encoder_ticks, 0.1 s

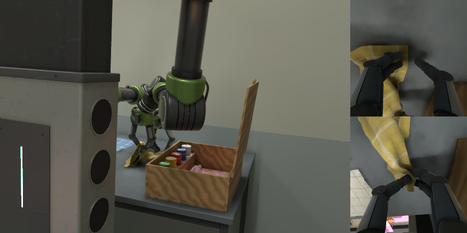R joints -32 6 95 33 -77 121, 466 74 869, 0 0 -100, 0 -100 0, 0, tips 0 -2 140, 12 9 145, -12 10 145. L joints -8 23 64 46 -81 92, 625 59 828, -1 -10 -99, 0 -99 10, 24, tips 0 21 145, 12 -20 147, -12 -20 147. Torso joints 703. Base. Camera -560 -438 1200, 92 35 -18, 36 -93 5
1681,2112,3128,2424,1168,3426,0,0,-2,140,12,9,145,-12,10,145,1961,2309,2771,2570,1123,3092,24,0,21,145,12,-20,147,-12,-20,147,703,0,0,2048

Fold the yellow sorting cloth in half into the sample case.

1681,2104,3120,2426,1182,3416,0,0,11,133,12,-4,138,-12,-4,139,1950,2312,2767,2535,1134,3100,24,0,21,145,12,-20,147,-12,-20,147,703,0,0,2048
